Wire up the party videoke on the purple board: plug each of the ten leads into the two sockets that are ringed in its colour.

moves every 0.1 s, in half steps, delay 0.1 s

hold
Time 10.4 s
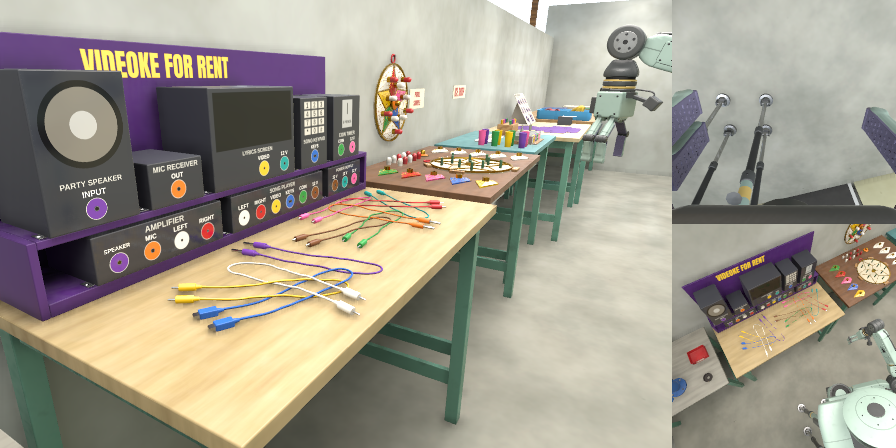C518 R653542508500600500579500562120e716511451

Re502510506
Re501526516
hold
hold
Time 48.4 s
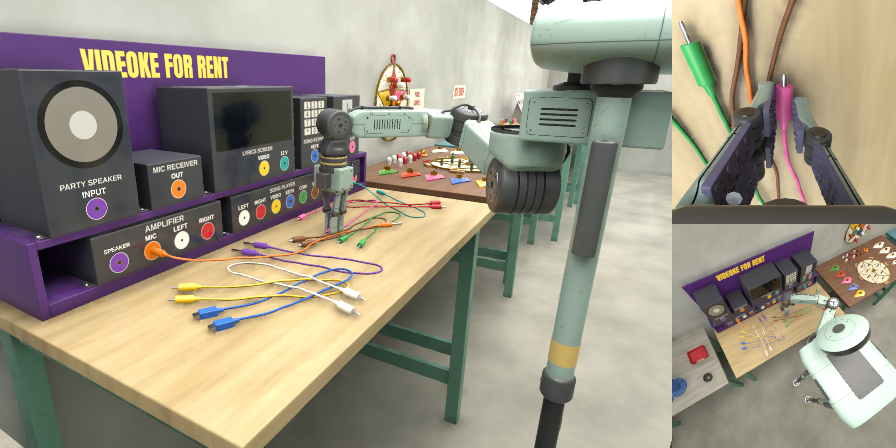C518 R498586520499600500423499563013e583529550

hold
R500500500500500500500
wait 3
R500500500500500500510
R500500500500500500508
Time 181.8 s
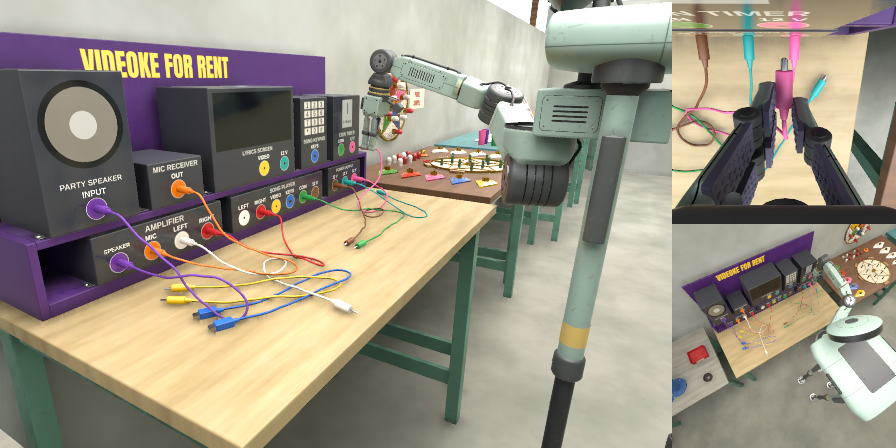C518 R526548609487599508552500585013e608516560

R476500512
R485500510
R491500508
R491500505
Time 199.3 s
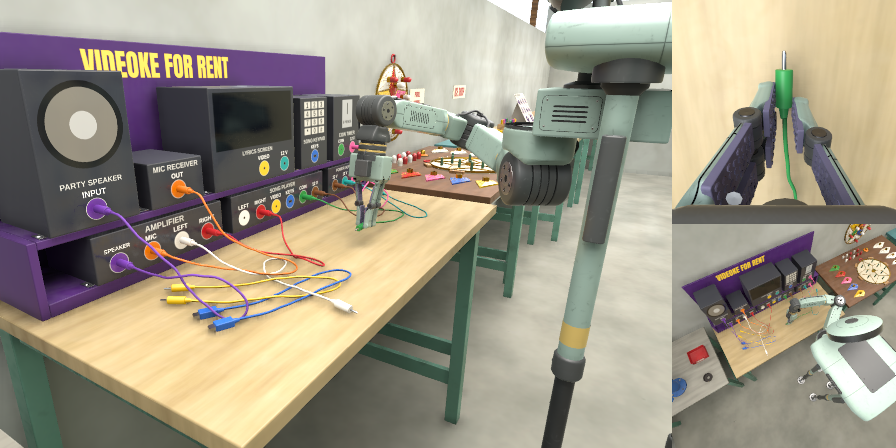C518 R517574503491599486415500552013e592532564

R506414570502538499500e545456492
R505426576500546500500e545460489
R506434583500550500500e545460486
R507444587502552499500e543464486
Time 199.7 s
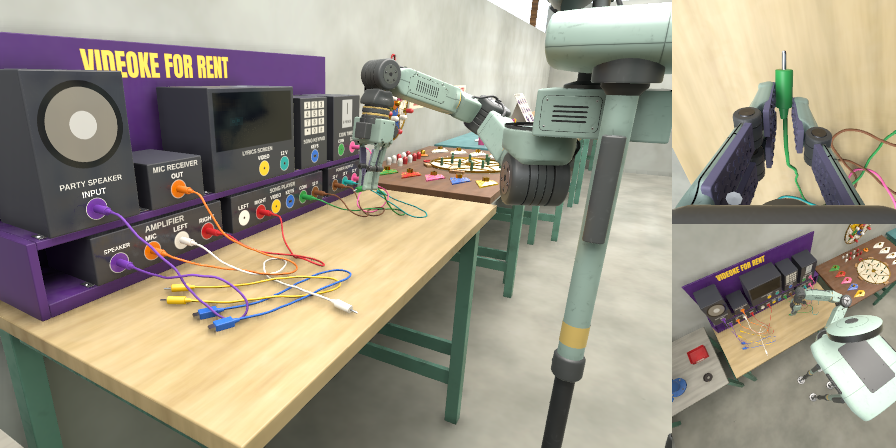C518 R518556517488599489431500573013e602523562

R508450592502556499500e541464484
R507460595500558500500e539468484
R507466597502558499500e531470485
R505474601502558499500e523474487
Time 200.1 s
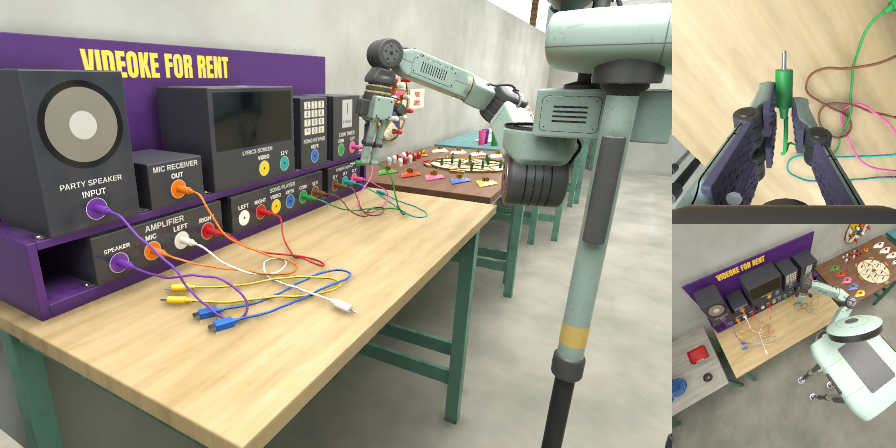C518 R519545536486599494465500594013e611516559

R505482601502558499500e518478488
R505488604502558499500e512480490
R505494604502556499500e506484492
R505502607503554500500e499488496
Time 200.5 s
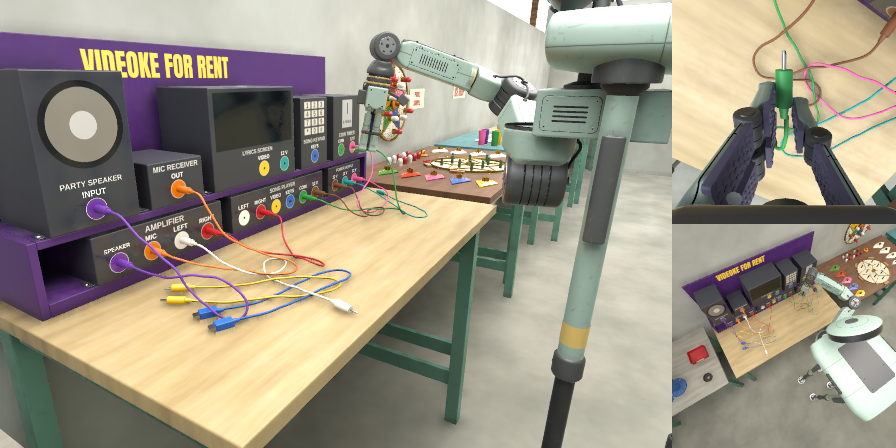C518 R521540561486599501513501599013e614510557

R502510607501550502500e493496498
R496518606501544502500e480500504
R490524601502536499500e471508508
R482532579503522500500e468514511
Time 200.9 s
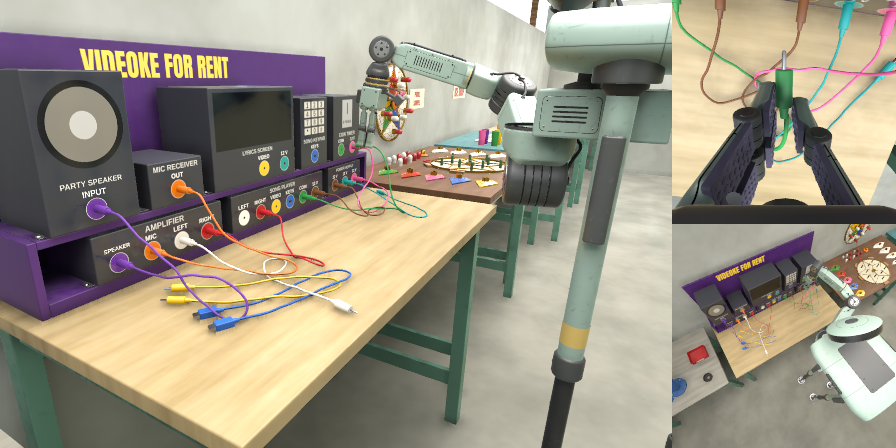C518 R521543583487599506546501589013e610510557

R477534555503508500500e469514510
R481522528e479512506
hold
R499502498
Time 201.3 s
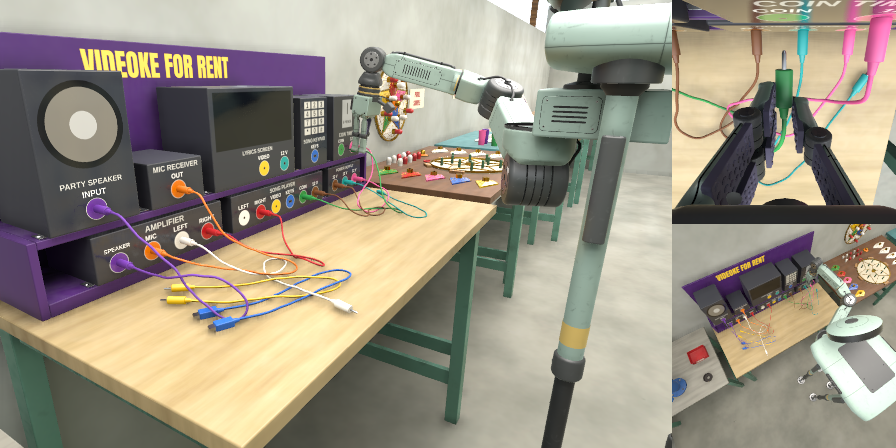C518 R517548594488599507552500585013e606513559

hold
hold
hold
R497500500
R496500498
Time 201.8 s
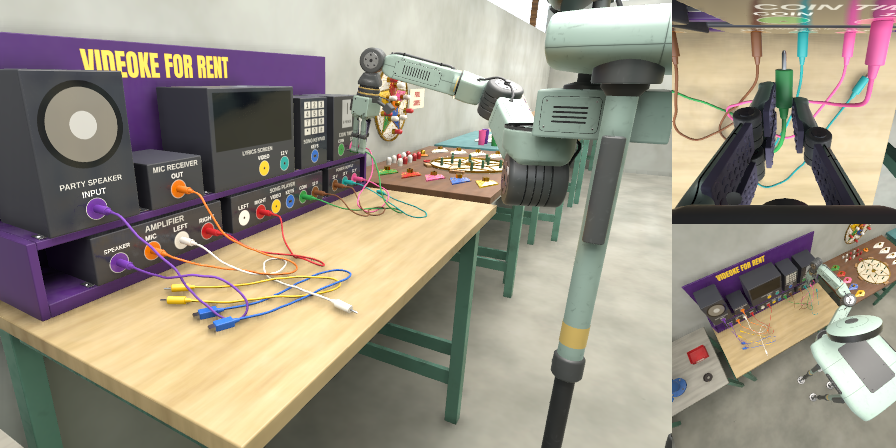C518 R517548593488599508552500585013e606513559

hold
hold
hold
R492502506
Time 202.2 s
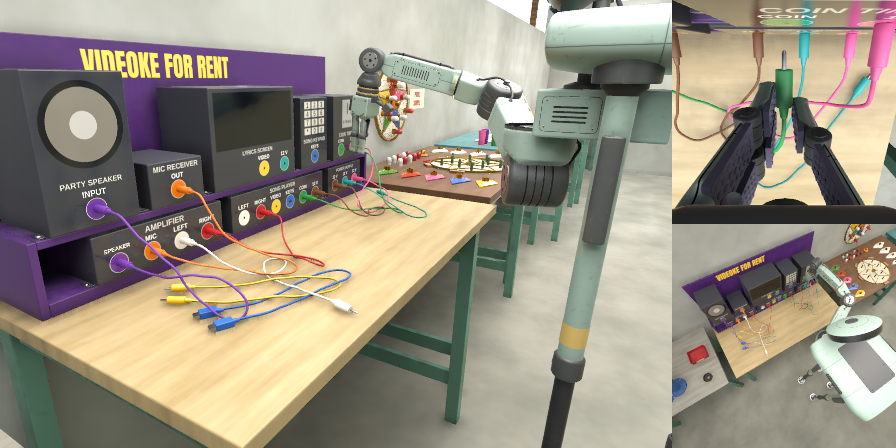C518 R517548593488599508552500585013e606513559

R483502514
R482502512
R486500509
R491498508
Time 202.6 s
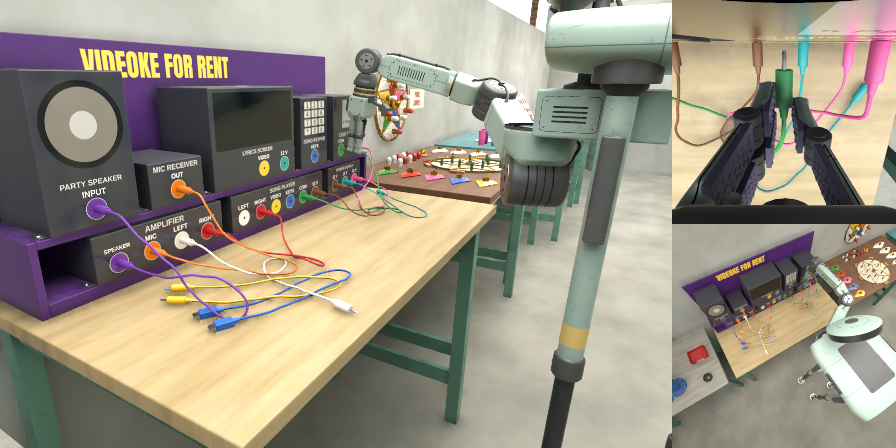C518 R514548595488599507552500585013e602513559

R491498505
R493500503
R494500502
hold
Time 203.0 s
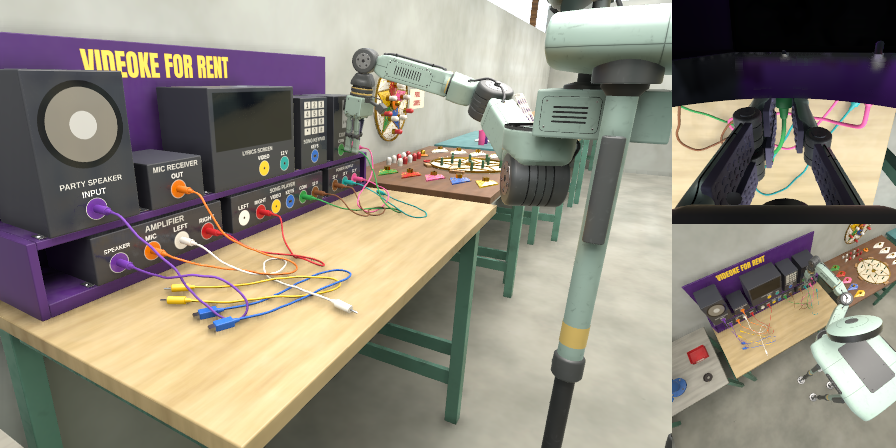C518 R513548596488599507552500585013e600514559

R497500503
hold
hold
R486500509503500503500
R476502515503500507500
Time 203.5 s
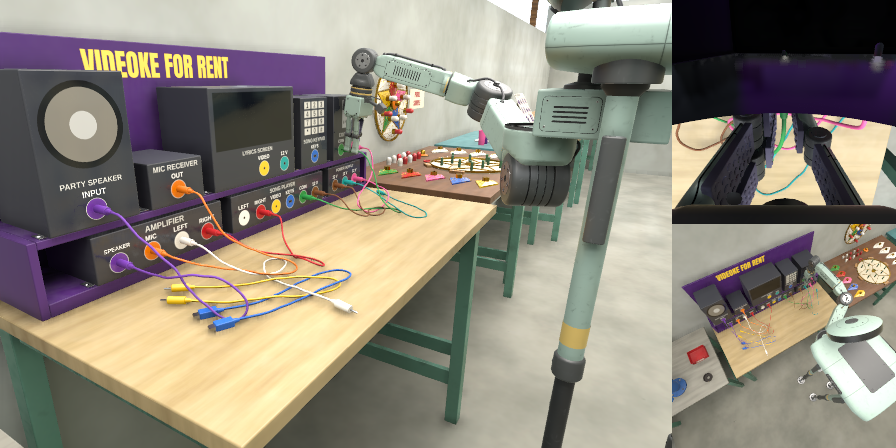C518 R512548597488599508552500586013e599514559

R474502513503500507500
R476502512506500508500
R482500510
Re499494498
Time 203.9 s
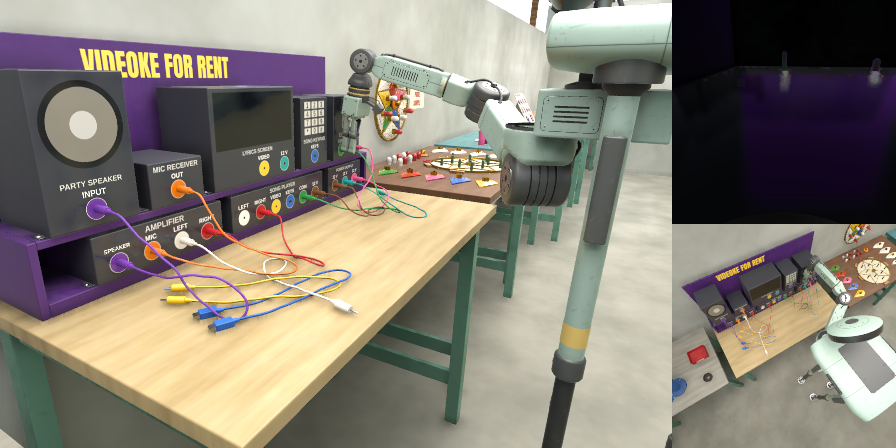C518 R510548598486599509551500586013e598515560

hold
hold
R494500502501500504500
R502500499501500502500
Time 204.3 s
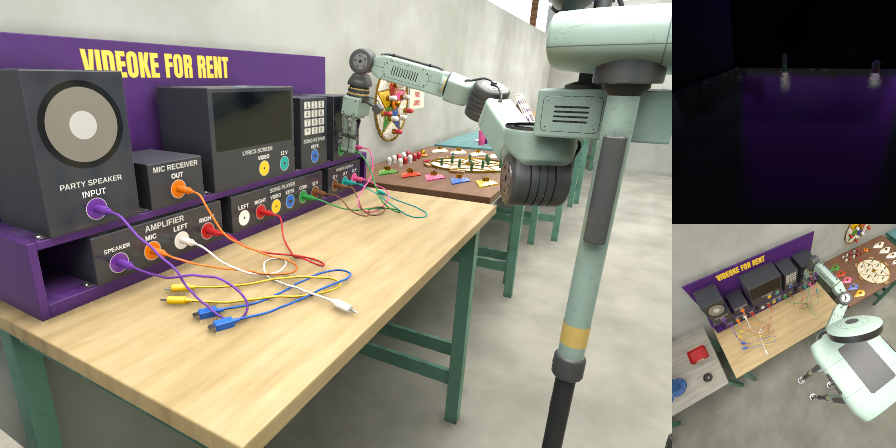C518 R510548598486599508551500586013e598514559

R504500499
R502500499500500500500
hold
hold
R502500499500500500525
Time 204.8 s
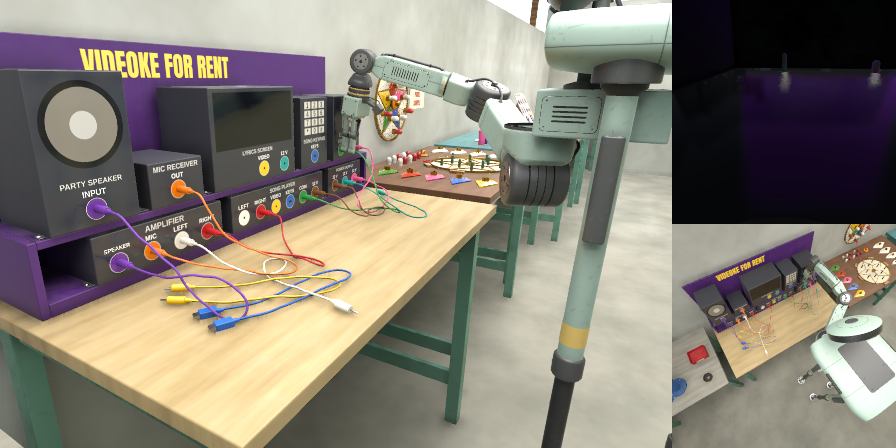C518 R510548598486599509551500586013e599514559

hold
hold
hold
hold
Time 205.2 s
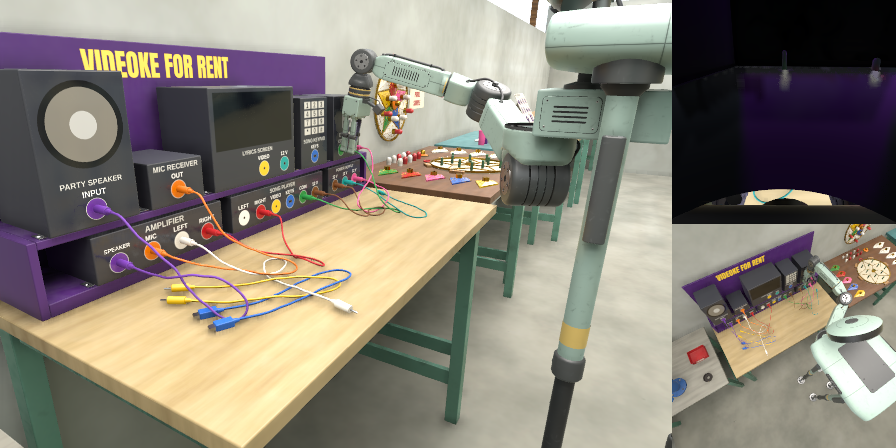C518 R510548598486599509551500586027e599514559

hold
R500494497
R500472482
R497450458
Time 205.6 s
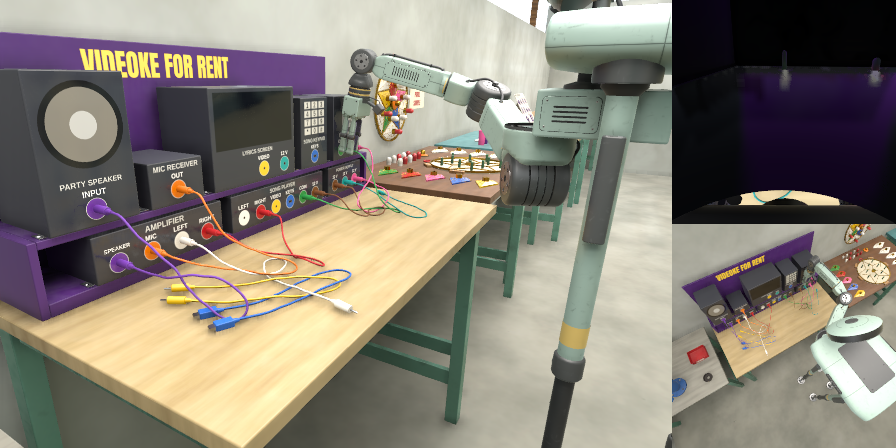C518 R510548598486599509552500586038e599514559

R487450423500496500500e501466486
R474462395499492498500e500468484
R468476379499490498500e493476488
R466488376499488498500e480502501
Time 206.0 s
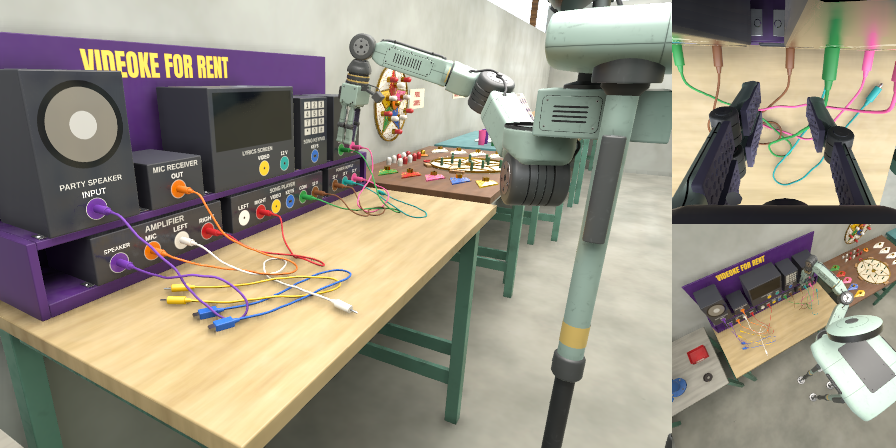C518 R507538579486599508548499587038e599506556

R466494376498488501500e473510504
R464498377498486501500e469500500
R465500374497486500500e462490492
R464502377499486498500e456488490
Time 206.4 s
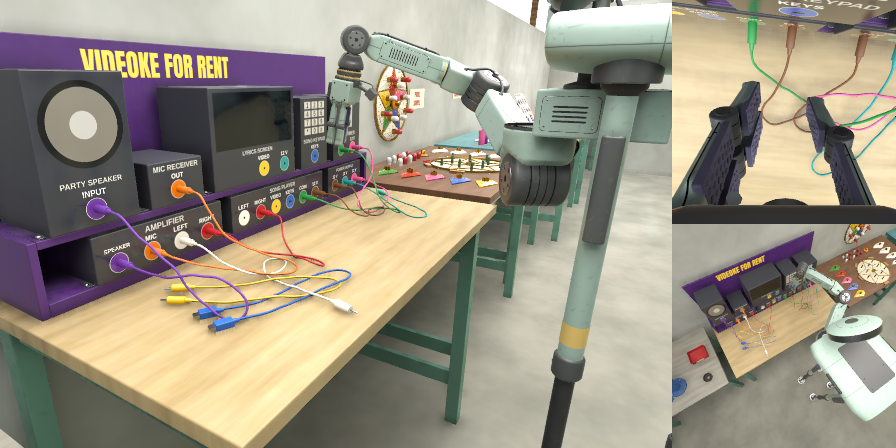C518 R499537553485599507540499592038e592506556

R463506375499484498500e441508497
R463508375498484501500e431516497
R463510375498482501500e430506487
R464510380499484498500e433492477
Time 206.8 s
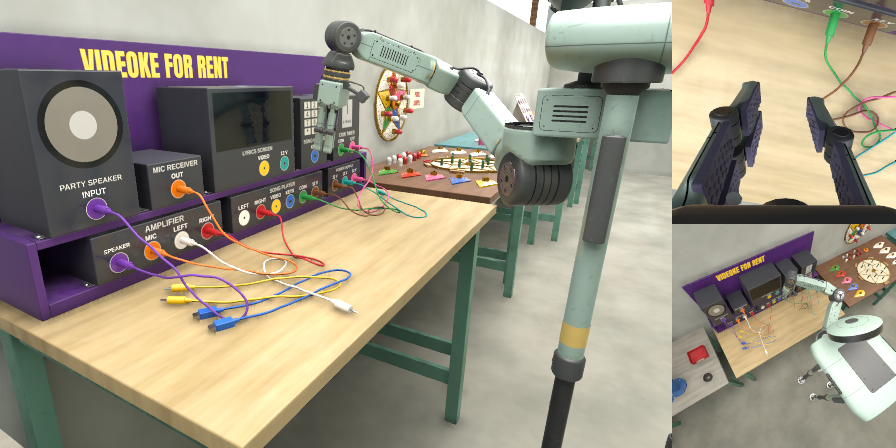C518 R492538529485599506531499595038e582507555

R462510377497484500500e425490471
R462514377498484501500e412514474
R462516377498482501500e404522467
R459518376500482500500e409510455
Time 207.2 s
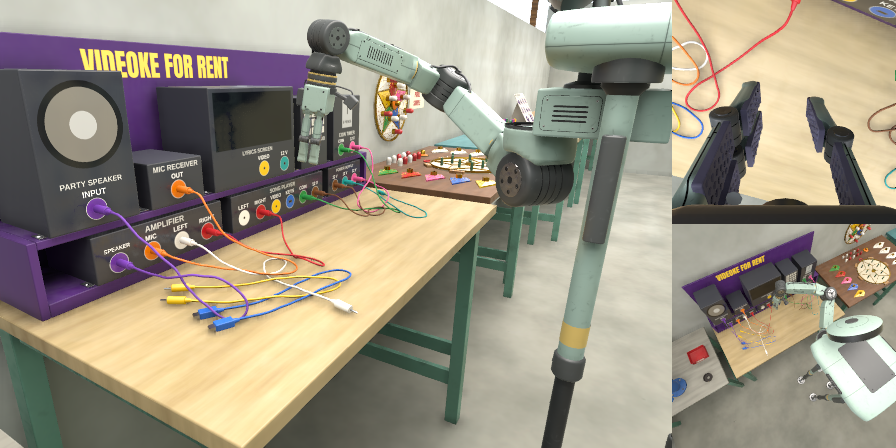C518 R485540503484599503519500598038e566506549

R458520379500484500500e417498446
R457522378498484501500e420498439
R454526380498482501500e421504435
R453528386498482501500e412530433
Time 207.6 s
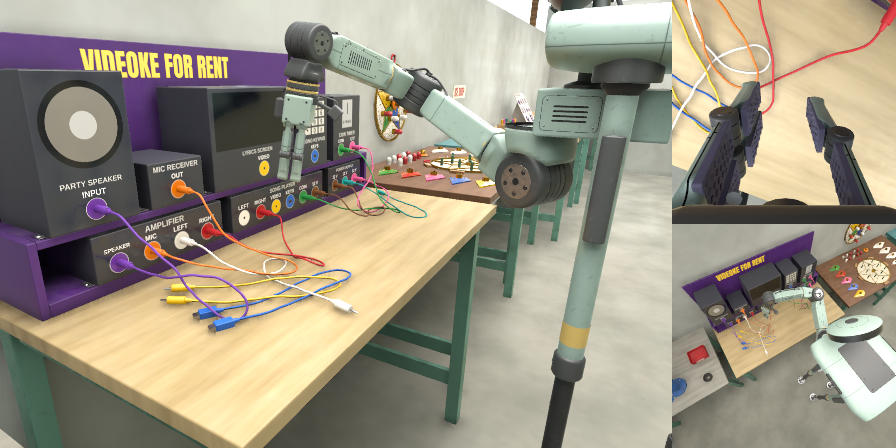C518 R476544477485599502507499600038e547507538

R453530389498484501500e414538429
R446538386498486501500e423528418
R443542395500486500500
R436546400498484501500
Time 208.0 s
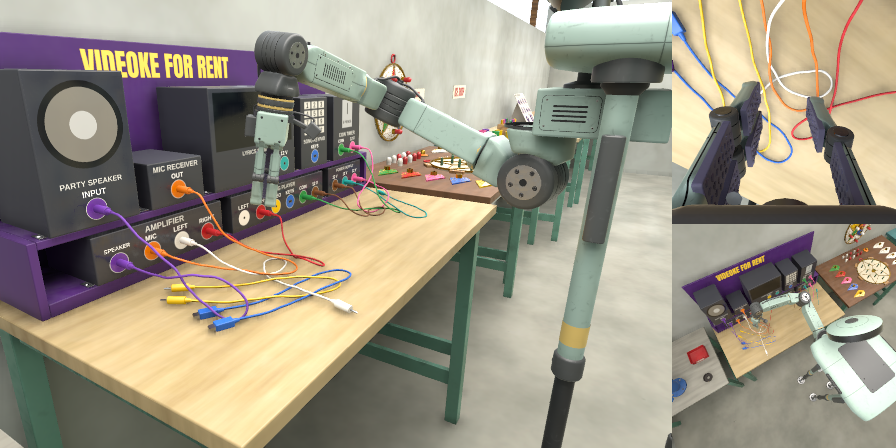C518 R465551452485599499495500600038e529513522

R423556415498486501500
R411564435500488503500e455534416
R404560470500492503500
R403552504500496503500
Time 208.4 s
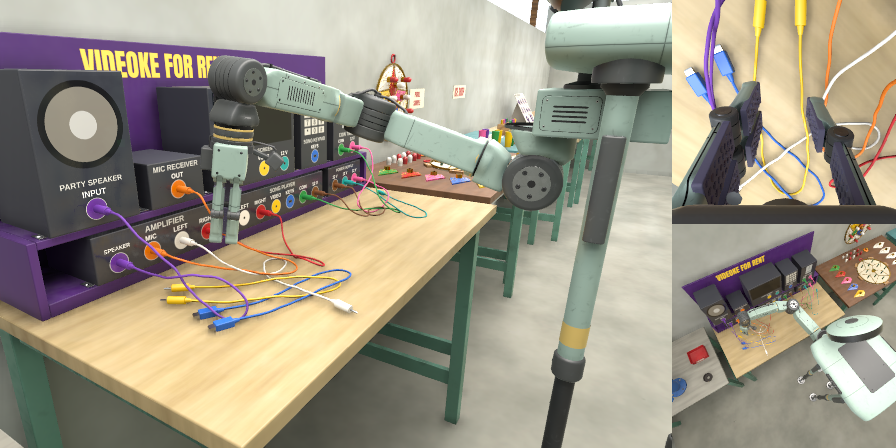C518 R448564433486599498484500599038e515522498

R413538527
R436522532
R465508523
hold
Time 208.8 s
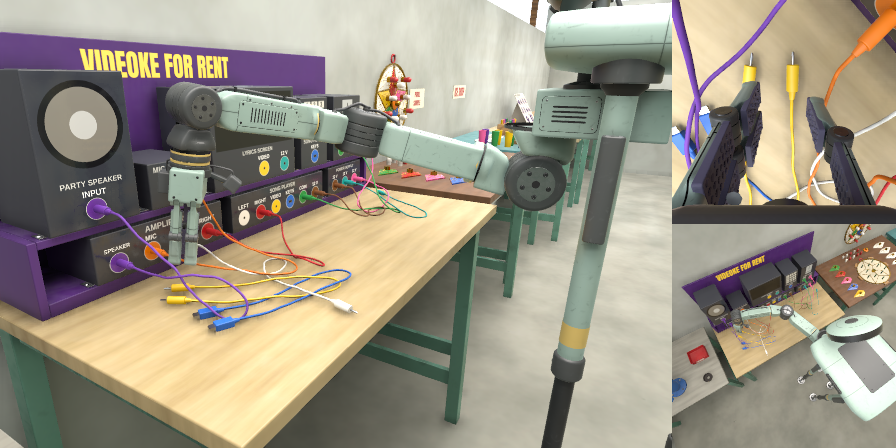C518 R433571436486599497483500598038e512527491

hold
hold
hold
R498500501
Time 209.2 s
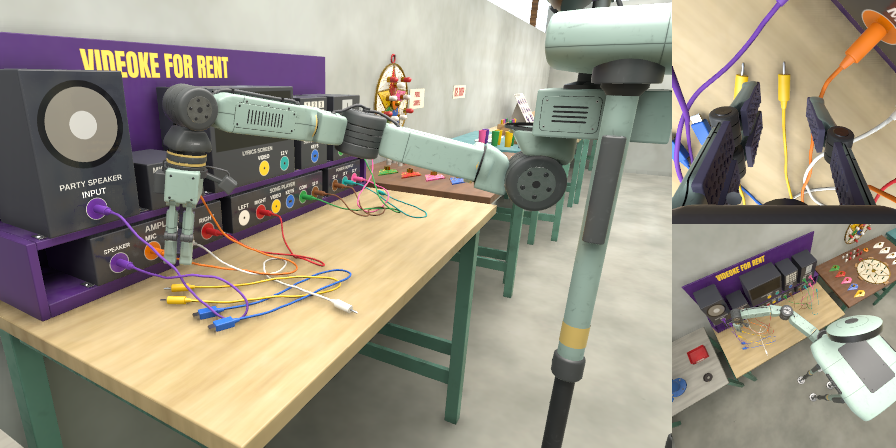C518 R431571437485599497483500598038e512527491

R503512500500500500492
R510534502e501512520
R513552503e503516526
R513558503
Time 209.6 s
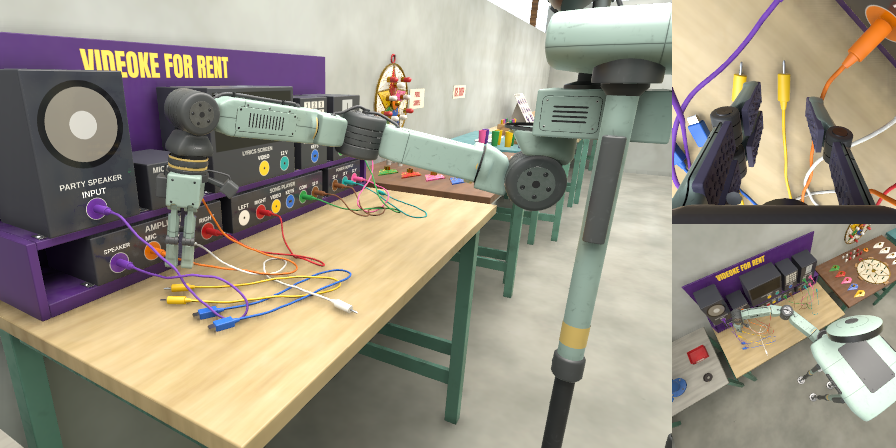C518 R432574437485599498483500599034e512528493

R511554501
R506540501
R500524500
hold
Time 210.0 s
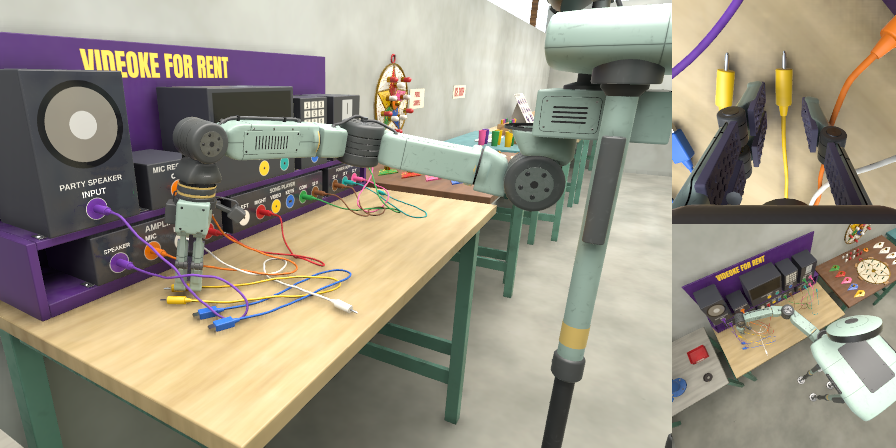C518 R434585438485599498483500598030e512533497

R500502500
hold
hold
R500502500500500500470
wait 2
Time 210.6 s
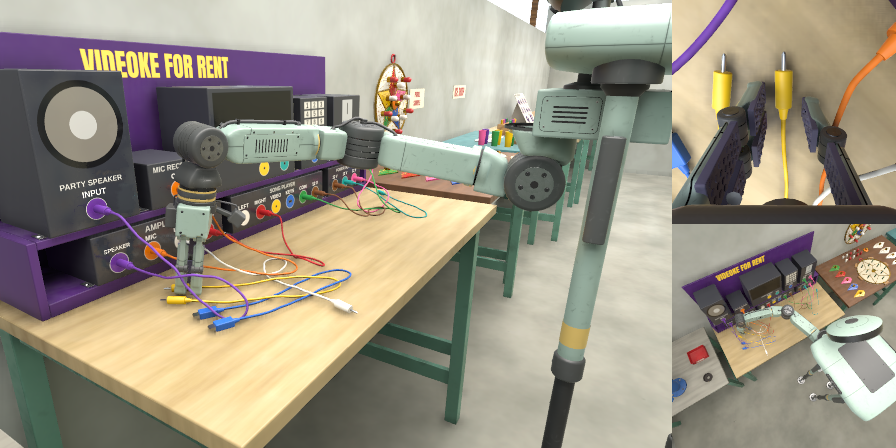C518 R434586437485599497483500599028e512534497

hold
hold
hold
hold
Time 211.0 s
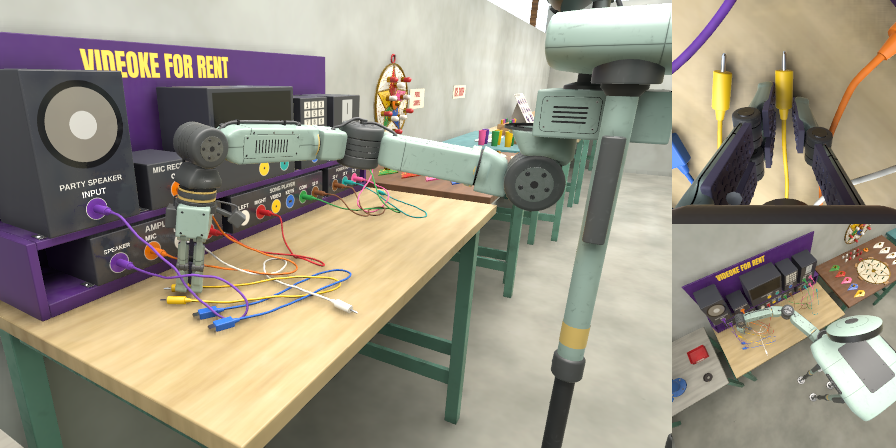C518 R434587437485599497483500599013e512534497

hold
R506482498
R519452495
R532422495e513454513
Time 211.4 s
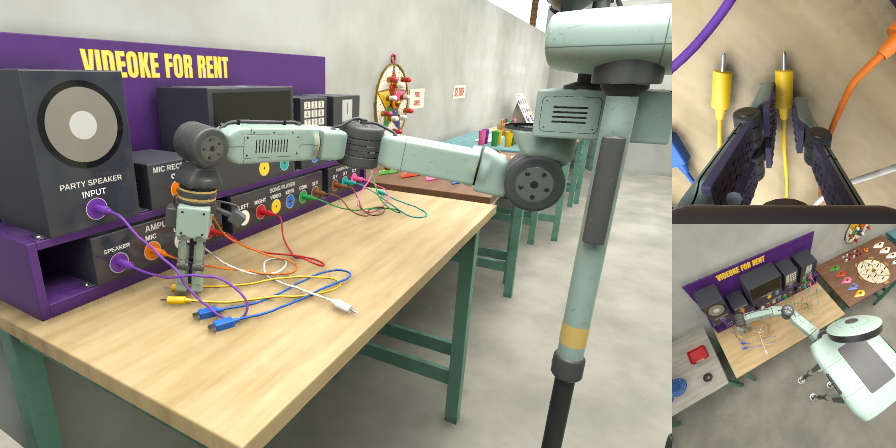C518 R434586437485599497483500599013e512533498

R542408497e517448517
R548404502499502498500e519448520
R549408509499504498500e520452522
R549408519502508499500e525450524
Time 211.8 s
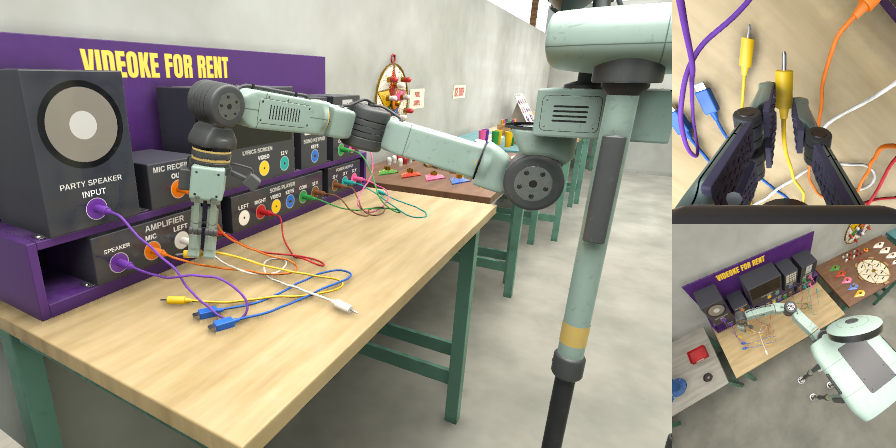C518 R444565437484599497484500599013e517520503

R551408528502510499500e527452527
R552412538500510497500e534450532
R550418549499512498500
R549424561499514498500
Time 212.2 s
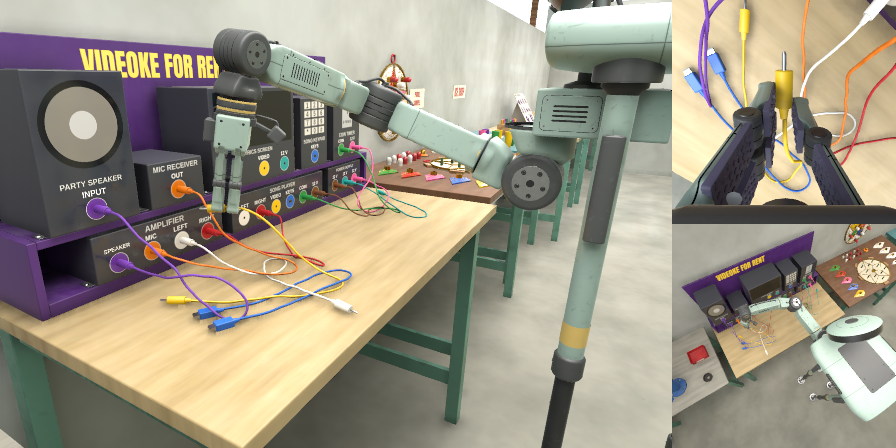C518 R453548442484599498489500599013e522512508

R548430569500514497500
R548438575500514497500
R547444580502516499500e552470551
R547452586502516499500e557472554
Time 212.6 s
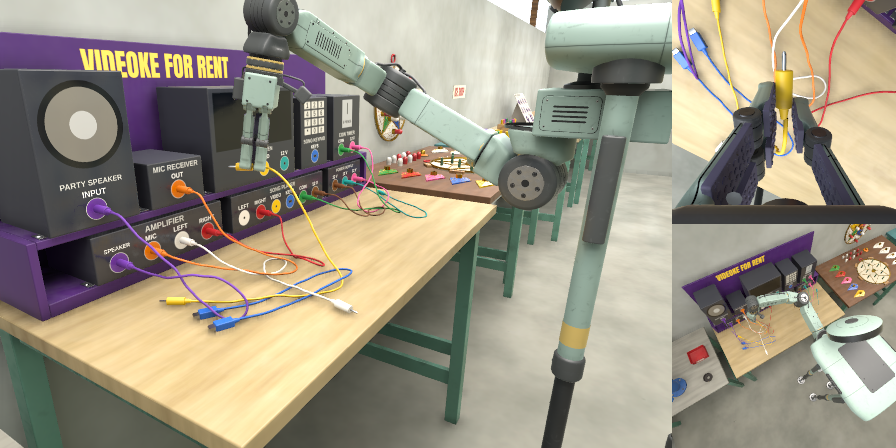C518 R465531458484599500501500600013e534504521

R546456589500516497500e557480554
R546462591499518498500e557488554
R546468591500518500500e559492550
R549470595502516499500e562494550
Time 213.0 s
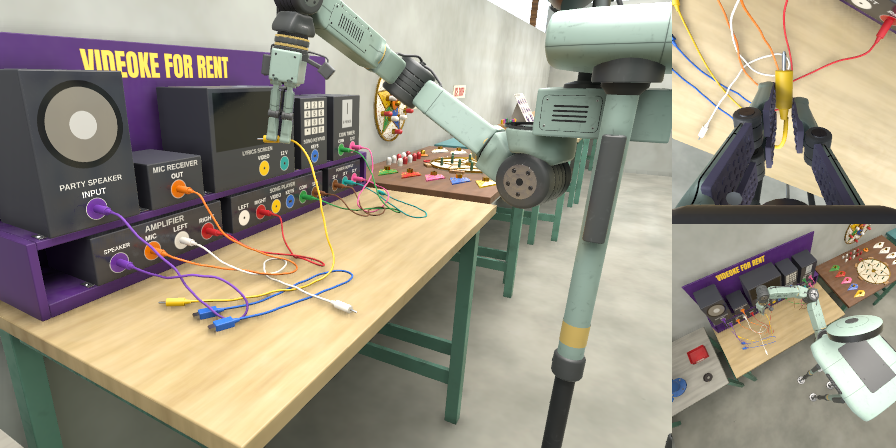C518 R475523477484599502513500599013e547501533

R547474593500516497500e561498546
R547480596500518497500e563500546
R548484597500518497500e564506544
R548488597500516500500e565508542
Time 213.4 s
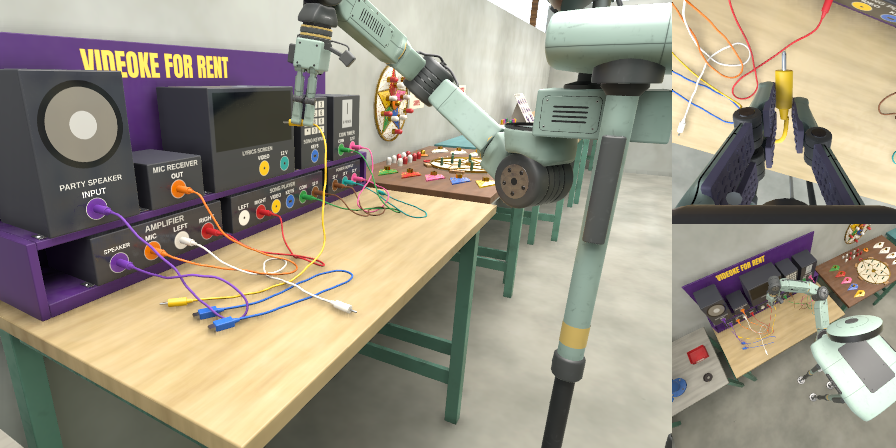C518 R485517497485599504525500597013e560501543

R548494597500516500500e567512541
R547506596502516499500e564518538
R543518594502516499500e560524536
R532540587502518499500e555534535
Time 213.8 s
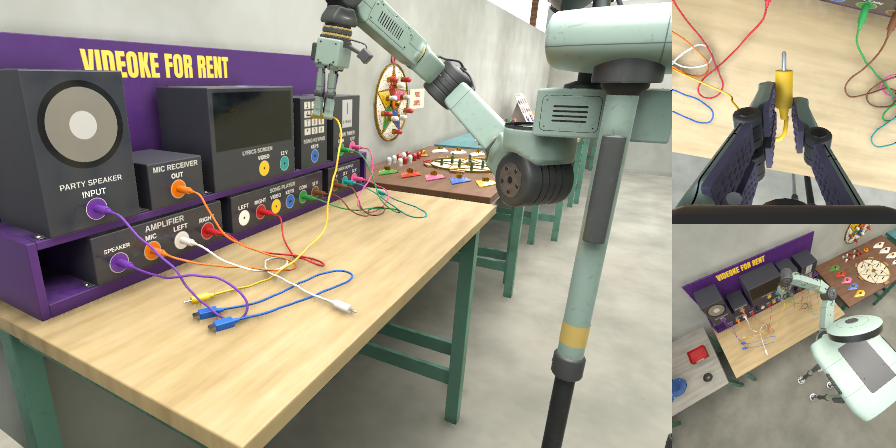C518 R496517518485599506537500593013e574505552

R517564571499518498500e554526528
R496586549499514498500e544518519
R477594526500512500500e517524515
R464600506503510500500e490534513
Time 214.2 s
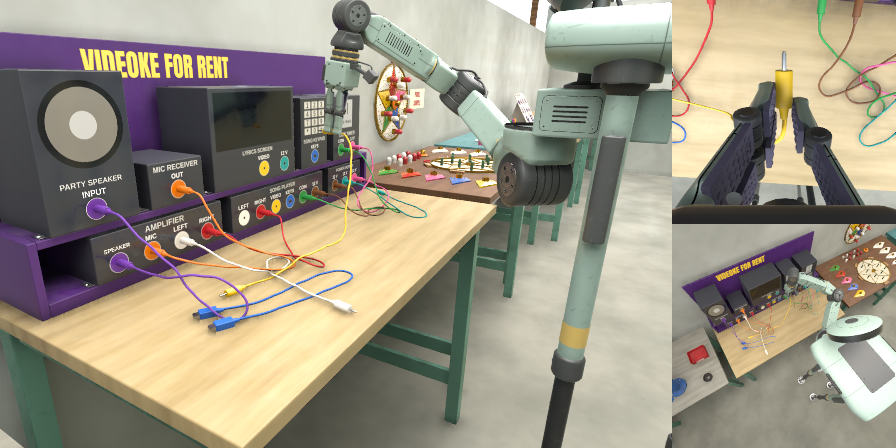C518 R498532531487599507547500588013e582511556

R455600495501508502500e472538510
R450594486e467538507
R448592480498502501500e458538503
R448588478e456538500
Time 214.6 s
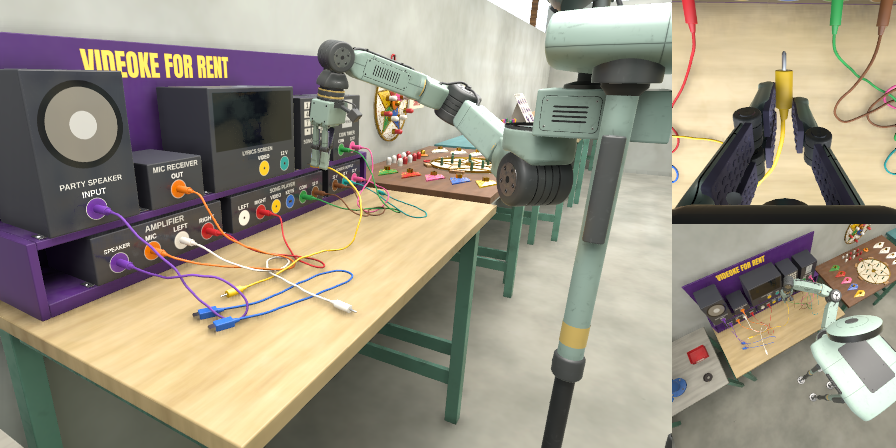C518 R488553530487599508551500586013e575519558

R447586476e453538497
R448580478e454534494
R456566481
R473542489
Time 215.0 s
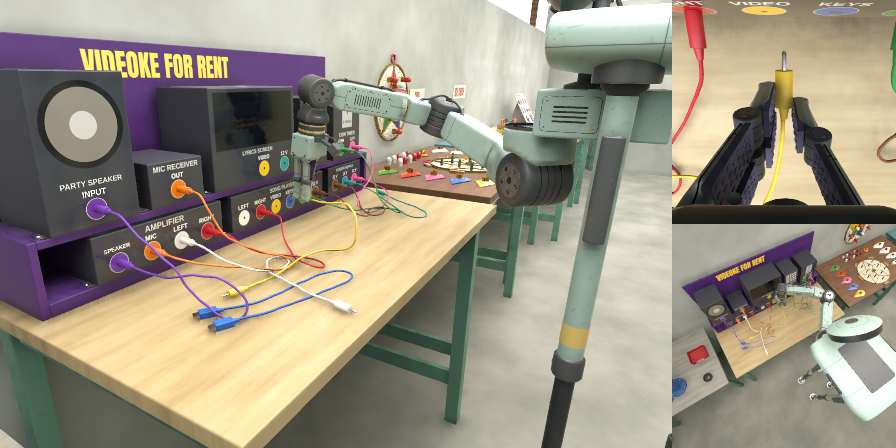C518 R478569526487599507552500586013e568524557

R488518494
R499502498
hold
hold
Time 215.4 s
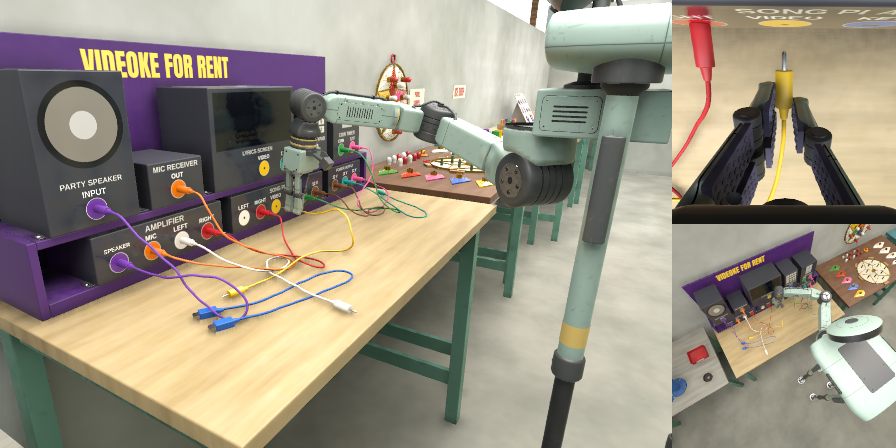C518 R475575524487599508552500586013e564527557

hold
hold
R500498500
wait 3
R491500508
R482500512502502499500
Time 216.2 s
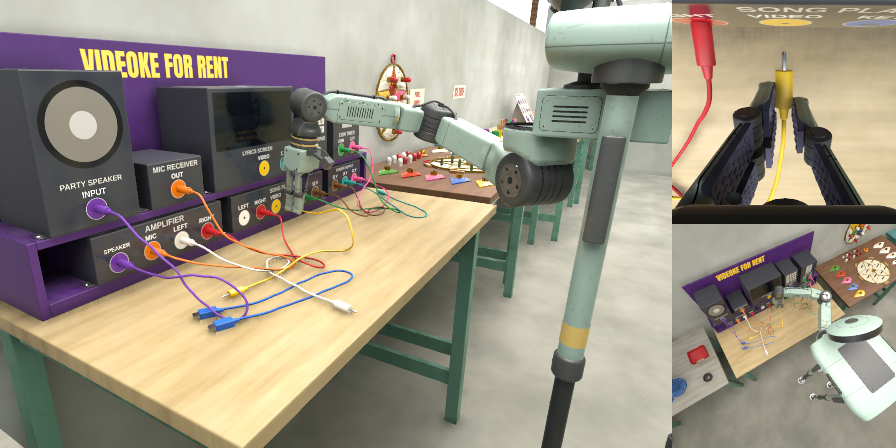C518 R474574525487599508552500586013e564527556

R482502512
R486500509500500500500
R489500506
R491500505
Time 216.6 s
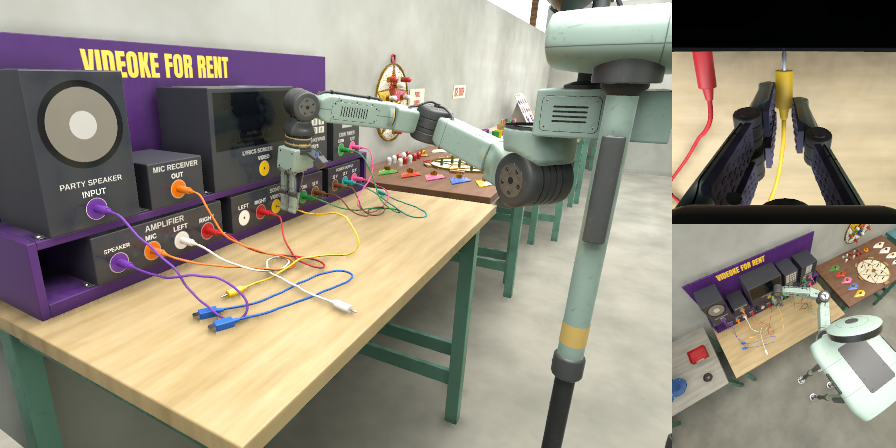C518 R471575527487599508552500585013e562528555

R493500503
R495500504
hold
R497500503
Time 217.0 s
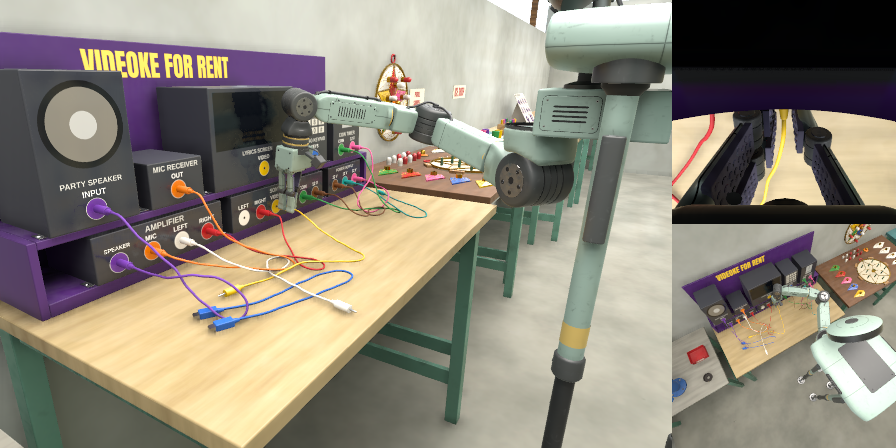C518 R470575527488599507552500585013e561528555

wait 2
R488500510503500503500
R479500515503500507500
R479500515503502507500
R478500518505502509500
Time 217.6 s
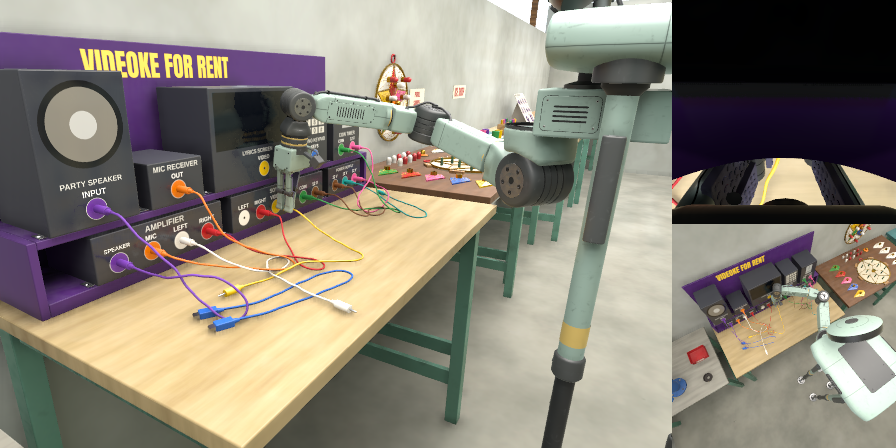C518 R469575528487599508552500586013e560528555

R484500513
hold
hold
R495498507503502503500e502490499
R503498500501502502500e506490501
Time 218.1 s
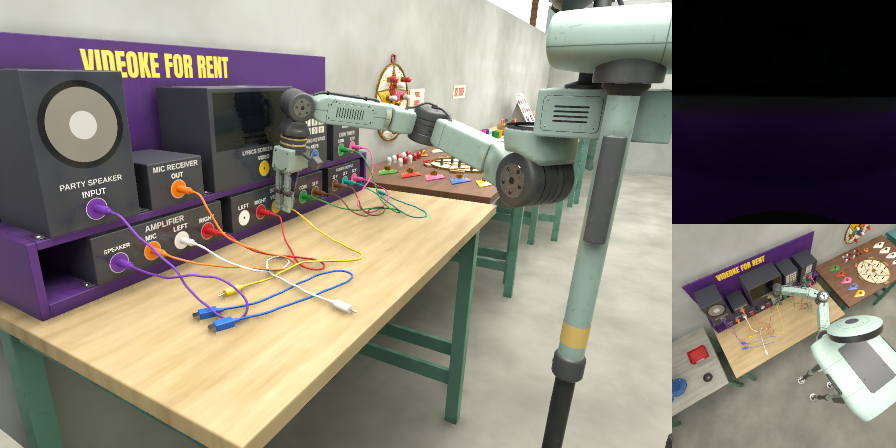C518 R468575528486599509552500586013e560529555

hold
R503498500
R503498500500500500500
hold
